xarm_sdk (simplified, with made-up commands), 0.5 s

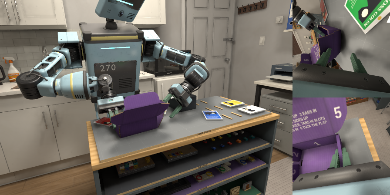R 518 -112 45, 69 2 -72, 3 -100 0, 9. L 513 128 64, 14 -81 -57, 16 59 -79, 62. Base. Camera 1167 -229 343, -89 35 -28, 38 92 -5
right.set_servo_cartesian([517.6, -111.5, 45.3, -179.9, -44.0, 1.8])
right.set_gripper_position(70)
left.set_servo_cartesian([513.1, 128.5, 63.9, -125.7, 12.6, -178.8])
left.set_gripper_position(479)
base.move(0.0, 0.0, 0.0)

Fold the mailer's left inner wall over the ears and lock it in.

right.set_servo_cartesian([517.7, -111.5, 44.2, -180.6, -43.8, 2.5])
right.set_gripper_position(48)
left.set_servo_cartesian([520.3, 69.6, 74.6, -130.3, 11.3, -178.7])
left.set_gripper_position(457)
